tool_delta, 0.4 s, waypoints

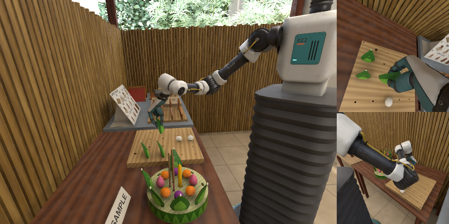R -63 344 801, 25 96 -9, -91 27 33, 9, tips 15 35 124, 24 59 125, 6 59 125, -10 42 56, -22 42 51. Base. Camera 493, -1 33 94, 100 4 0

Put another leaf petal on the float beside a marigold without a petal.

R638445518501508529491t501512496i499493498m500494498r500500500l500500500 B500500500
